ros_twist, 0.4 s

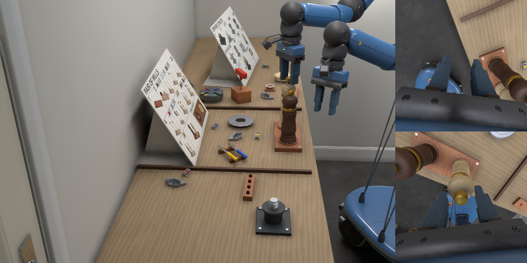R 645 44 1022, -1 0 -100, 22 -97 0, 46. L 636 284 1006, 12 9 -99, 60 -80 0, 36. Base. Camera 1323 1490 1614, -21 -87 -45, -97 25 -4

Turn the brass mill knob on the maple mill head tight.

right_twist: {linear: {x: 0.000, y: 0.000, z: 0.000}, angular: {x: 0.00, y: 0.00, z: 0.00}}
right_gripper: {position: 0.014}
left_twist: {linear: {x: 0.000, y: 0.000, z: 0.000}, angular: {x: 0.00, y: 0.00, z: 0.00}}
left_gripper: {position: 0.036}
cmd_vel: {linear: {x: 0.000, y: 0.000}, angular: {z: 0.000}}
